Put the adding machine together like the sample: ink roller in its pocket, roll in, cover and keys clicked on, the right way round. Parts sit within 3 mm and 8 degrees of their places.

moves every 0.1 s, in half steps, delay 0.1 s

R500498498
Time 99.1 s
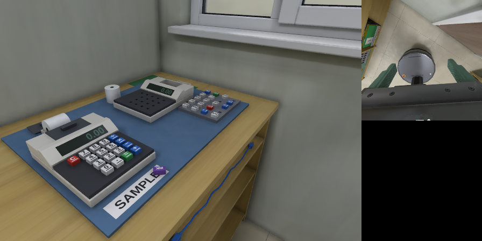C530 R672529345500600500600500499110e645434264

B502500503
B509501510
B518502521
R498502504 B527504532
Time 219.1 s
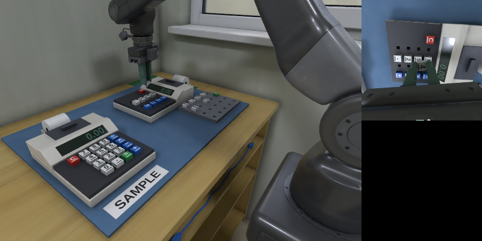C530 R468568435501600500551499586019e516463371

R492530500
hold
hold
hold
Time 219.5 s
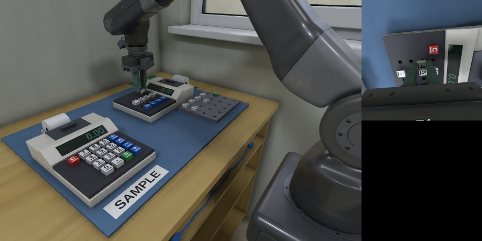C530 R464575436500600500559500581019e513467373

hold
R502510500
R502520500
R502520500
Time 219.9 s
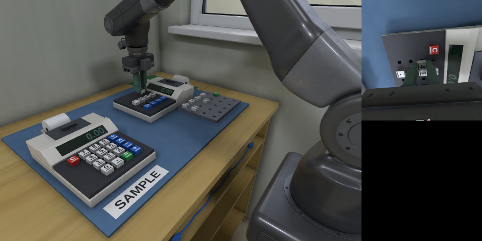C530 R464576436500600500559500581019e512468373

R500516500
R502516498
R502520498
R500518498
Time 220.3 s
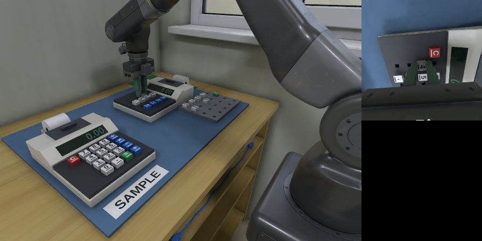C530 R464580436500600500559500581019e511470375

R500524498
R502526498
R502522498
R502508498
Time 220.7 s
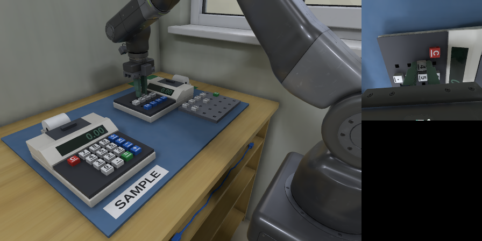C530 R464580436500600500559500581019e511470375

R500496498
R500492498
hold
hold
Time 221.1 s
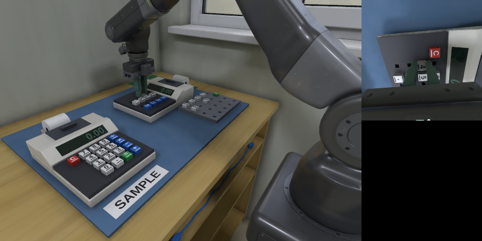C530 R464580436500600500559500581019e511470375

R500494498500500500510
R500498498500500500508
hold
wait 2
R502500498
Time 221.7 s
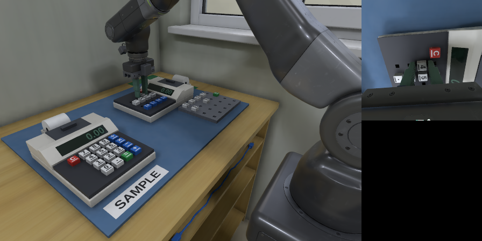C530 R464580436500600500559500581027e511470374

hold
hold
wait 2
R502488500
R504472500
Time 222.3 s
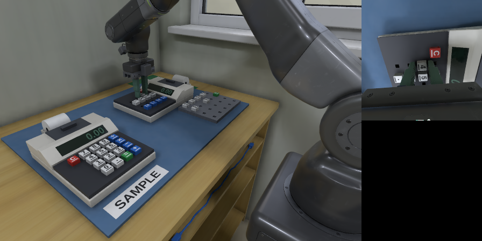C530 R464580436500600500559500581027e511470375

R514446500500490500500
R530430502500476500500
R556442506500454500500
R580470510500434500503
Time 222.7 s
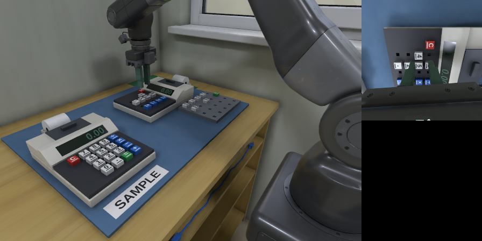C530 R468568436500600500548500588027e515464372

R590490511500426500500
R590500509500424500500
R590506509500424500500
R590506509500424500500
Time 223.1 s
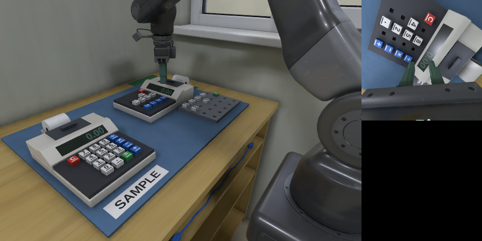C530 R487567439500600500495500600030e526457372

R590506509500424500500
R590508509500424500500
R588522509500424498500
R582538510502430500500
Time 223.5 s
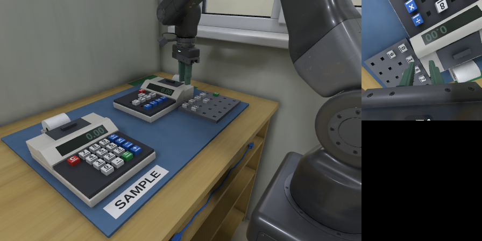C530 R507569442499600500442500582030e535454374

R558552506500450500500
R532556502500472500500
R512538500
hold
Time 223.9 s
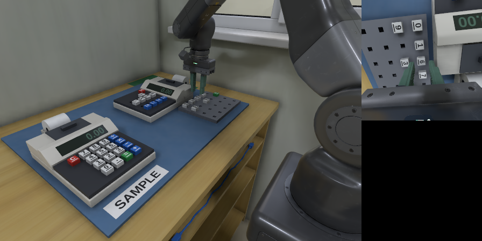C530 R518580443500600499419500559030e538456380

hold
hold
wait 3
R498498498
hold
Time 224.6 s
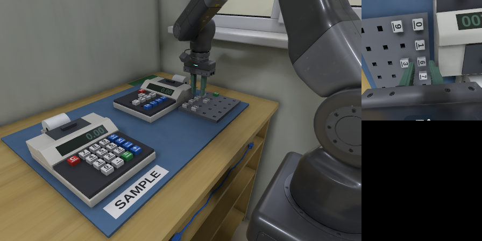C530 R518581443500600500419500559030e538457380

hold
hold
R502508498
R502518498
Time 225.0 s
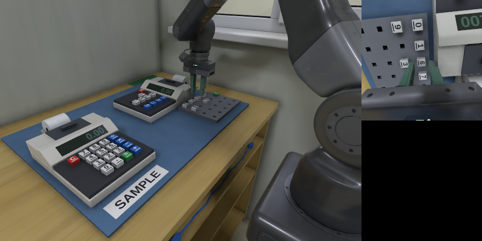C530 R517581443500600500419500559030e537457380

R500520498
R500514498
R500508498
R502506498
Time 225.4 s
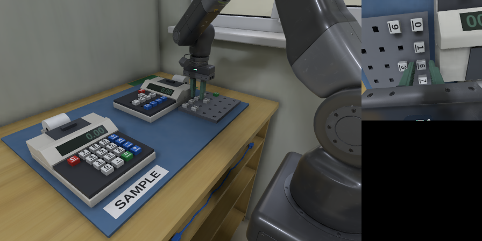C530 R517585443500600500419500559030e536459382

hold
hold
R500498498500500500470
hold
hold
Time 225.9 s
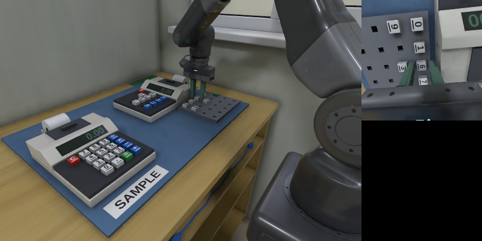C530 R517586443500600500419500559030e536459383

hold
hold
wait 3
R500488498
R500472498
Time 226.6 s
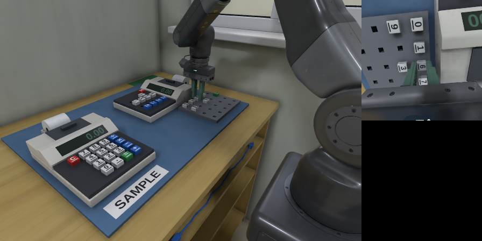C530 R517585443500600500419500559019e536459383

R496446496502504500500
R490424494502510500500
R472416486500530498500
R454424480498550500500
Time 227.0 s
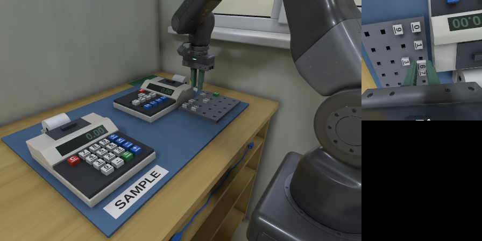C530 R516573442500600501423499564019e539454377

R440452476500562500500
R438478476500568500500
R436492474500570500500
R436492474500570500500
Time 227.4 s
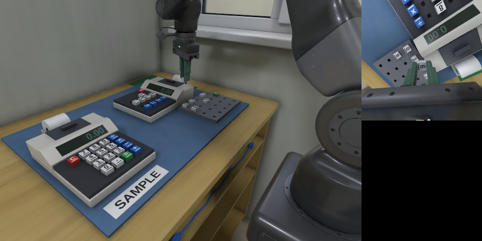C530 R503564438500600500461500592019e536451370

R438492474500568500500
R438494476500568502500
R436494476500570502500
R438498474500570500500
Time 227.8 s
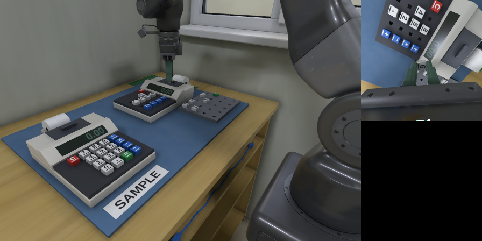C530 R489563433500600500511500599019e530452368

R440516474500566500500
R446538478500560500500
R462554486500540502500
R484556492500520502500
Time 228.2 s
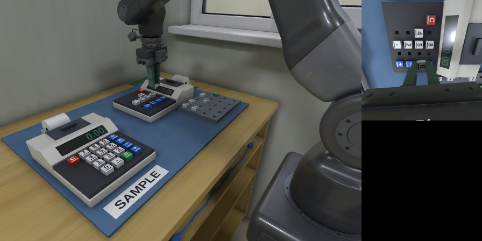C530 R476568428501600500555500584019e523456366

R498534496
hold
hold
hold
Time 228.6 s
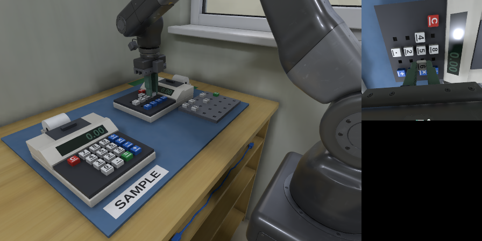C530 R475575427500600500559500581019e519459368

hold
hold
R502500500
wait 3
R502508498
R502518498
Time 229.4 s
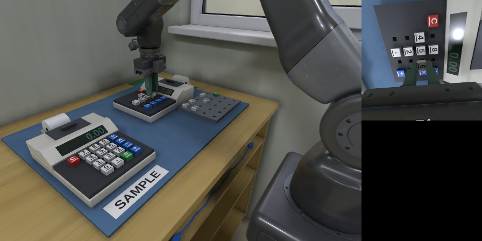C530 R475575428500600500559500581019e519459368

R502520500
R500516500
R500516500
R502518498
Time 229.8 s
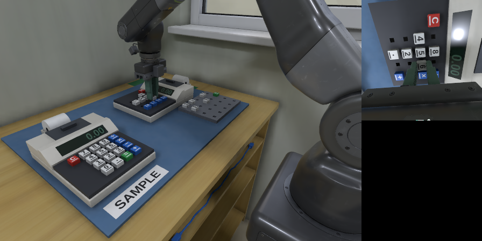C530 R475579428500600500559500581019e518461370

R502518498
R500522498
hold
hold
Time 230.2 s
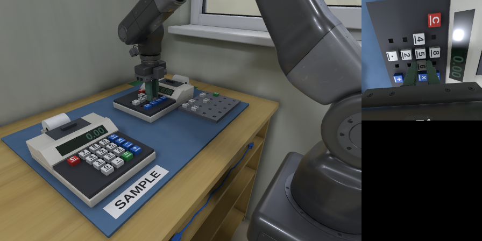C530 R475580428500600500559500581019e517462370

R502508498
R502494498
R502492498
hold
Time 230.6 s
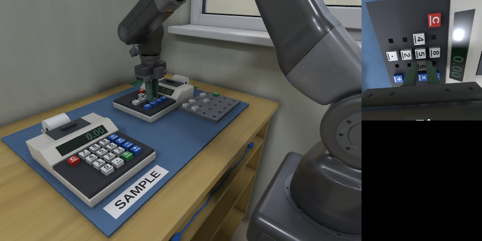C530 R475580428500600500559500581019e517462370

hold
R500494498500502500510
R500498498500502500508
hold
hold
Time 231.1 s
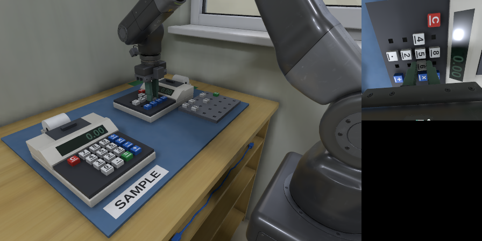C530 R475580428500600500559500581028e517461370

hold
hold
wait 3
R502488500
R502474500500498500500
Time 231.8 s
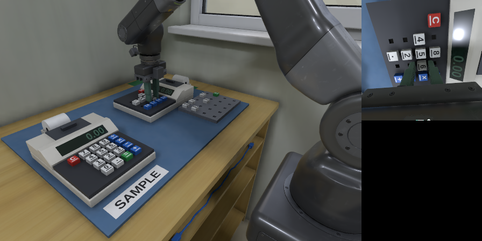C530 R475580428500600500559500580027e517461370

R506450498500492500500
R512434498500484500500
R526442498500464500500
R540464498500444500503
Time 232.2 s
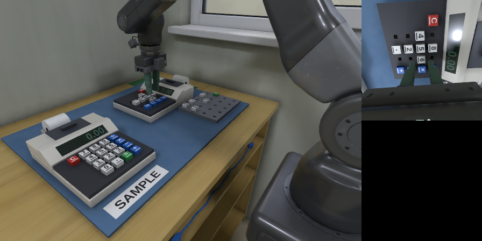C530 R477571428500600500554500584027e521457367

R546486498500434500500
R546500498500434500500
R544506498500434500500
R546506498500434500500
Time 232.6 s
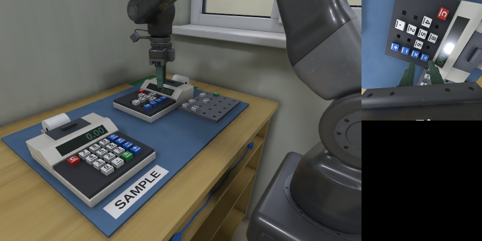C530 R485566427500600500512500599030e527452365

R546504498500432500500
R546504498500432500500
R546506498500434500500
R544510498502434500500
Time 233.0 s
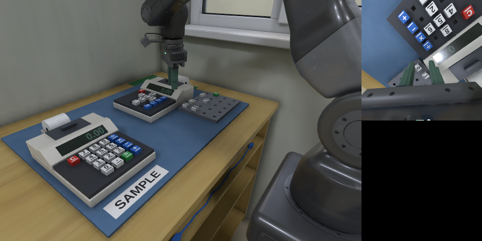C530 R495568427500600500463500593030e532450366

R544524498502436500500
R540542498500442498500
R526554498500462498500
R512552498500482500500
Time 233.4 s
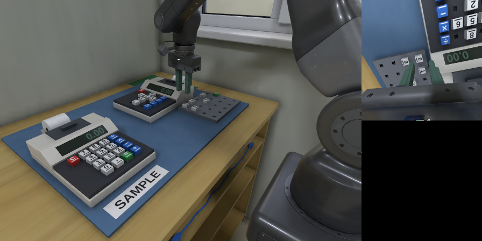C530 R504573427500600500425500566030e534450368

R504530498500494500500
R502508496500498500500
hold
hold
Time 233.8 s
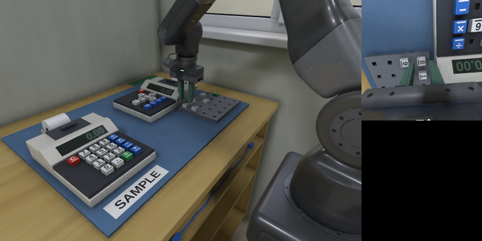C530 R506581427500600500419500559030e532453371

R500510500
R502518500
R502518498
R502514498
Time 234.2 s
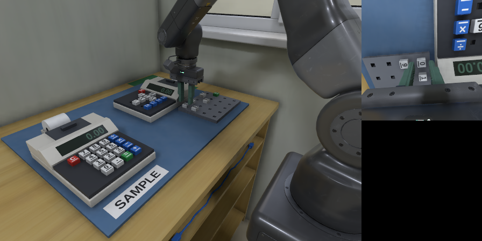C530 R506583427500600500419500559030e531454372

R500510498
R500506498
hold
hold
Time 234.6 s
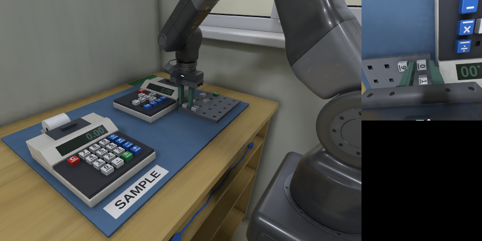C530 R506585427500600500419500559030e530455373

R500498498500500500470
hold
hold
hold
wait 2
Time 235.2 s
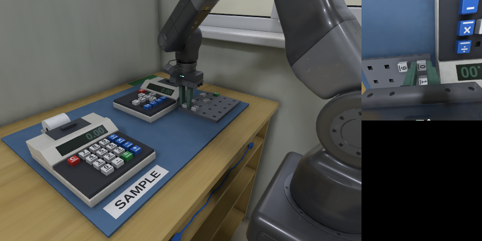C530 R506585427500600500419500559019e530455373

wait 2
R502488500
R500474500
R496448498502504500500
R488426496500512500500
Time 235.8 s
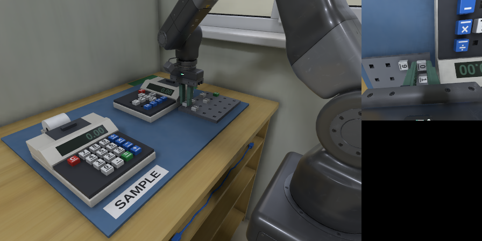C530 R506583427500600500419500559019e531454372

R468416496500530500500
R444424496500550500500
R430452496500562500500
R426478496500568500500
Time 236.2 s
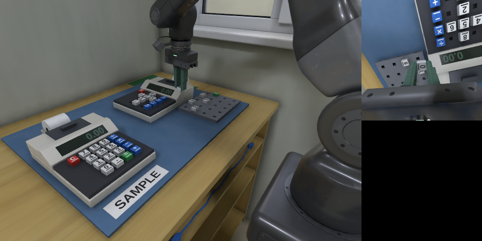C530 R499567427500600500434500575019e534449365

R426492496500570500500
R426492494500568502500
R426492494500568502500
R426492494500570500500
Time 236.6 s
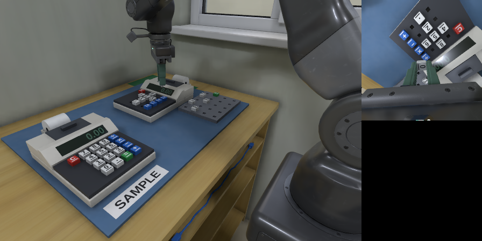C530 R482564426500600500479500598019e527452364

R426496496500570500500
R426498496500568500500
R428518496500566502500
R436540496502562502500
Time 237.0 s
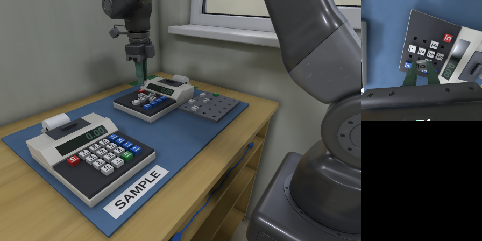C530 R466563425501600500530500595019e518458364

R458554496500542500500
R480552498500520500500
R494532498
R502510498
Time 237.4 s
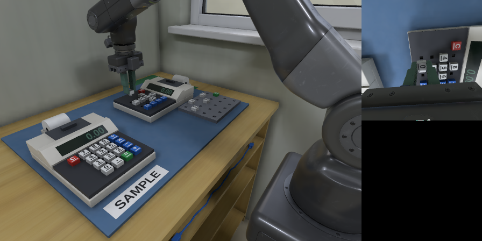C530 R456573425501600500559500581019e510466367

hold
R502498500
R500500500
R500508500
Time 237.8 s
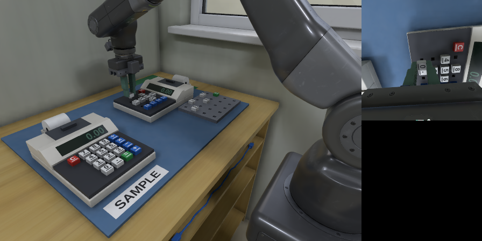C530 R456575425500600500559500581019e509466367

R502518500
R502520498
R502516498
R502514498
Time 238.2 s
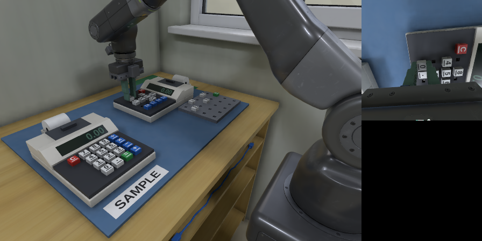C530 R456578425500600500559500581019e508468368

R502518500
R502518500
R502524500
R502524500
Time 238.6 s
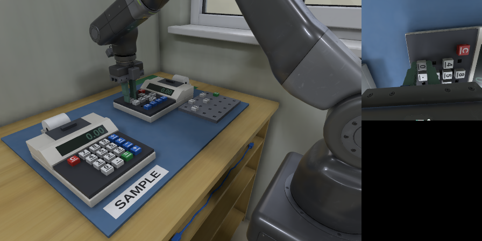C530 R456580425500600500559500581019e507469368

R502522500
R502508500
R502494500
R502492498
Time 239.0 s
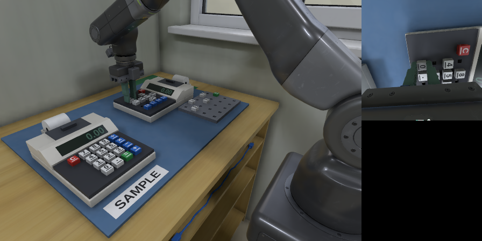C530 R456580425500600500559500581019e507469368

hold
hold
R502494500500500500510
R502498500500500500508
hold
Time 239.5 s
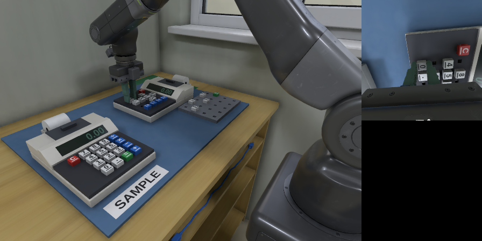C530 R456580425500600500559500581019e508468368

hold
hold
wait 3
R502488498
R506476500
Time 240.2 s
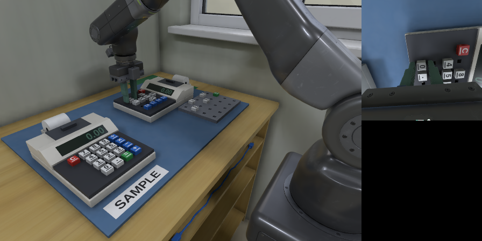C530 R456580425500600500559500581027e508469368

R526458508
R554446518
R592456529
R618476539500500500503
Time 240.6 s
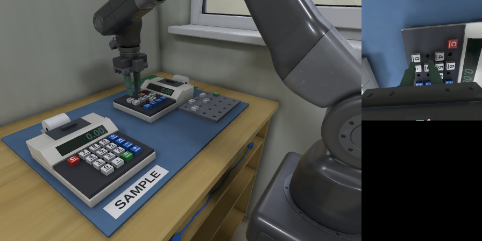C530 R461572427500600500559500581027e513463367

R632492545
R634500545
R634504545
R634506545
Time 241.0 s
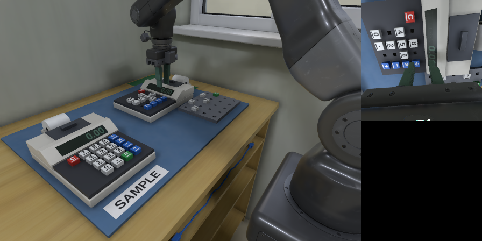C530 R488569436500600500559500581030e527456371

R634508543
R632512543
R628520543
R620530539
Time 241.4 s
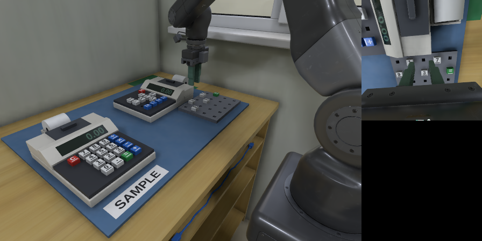C530 R517571446500600500559501581030e540454378

R588540527
R552544516
R522528506
hold
